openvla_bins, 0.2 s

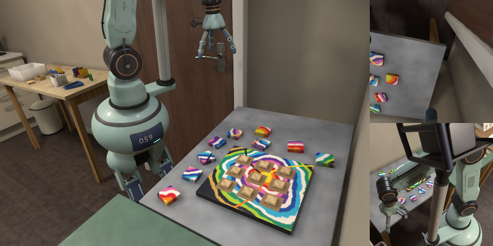R 130 -311 1046, 11 87 48, 80 -37 48, 142, tips 0 -82 147, 71 41 147, -71 41 147. Base. Camera 525, -11 -87 -48

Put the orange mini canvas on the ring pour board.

131 132 125 128 126 127 250 128 134 128 123 125 128 133 125 128 128 128 128
